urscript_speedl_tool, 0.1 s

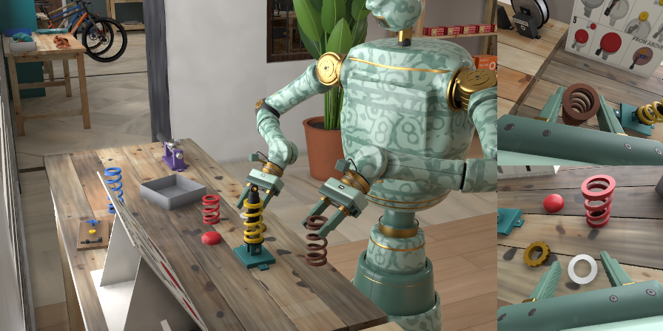R -5 718 1645, -53 68 -51, -69 0 72, 66. L 147 578 1213, -69 60 -40, -50 1 87, 51. Base. Camera 745, 0 33 94, 100 1 0

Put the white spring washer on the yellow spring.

speedl(in_tool([-0.018, 0.004, 0.017, 0.00, 0.00, 0.00]), a=5) # right
rq_move(101) # right
speedl(in_tool([0.000, 0.000, 0.000, 0.00, 0.00, 0.00]), a=5) # left
rq_move(161) # left
set_base([0.000, 0.000, 0.00])
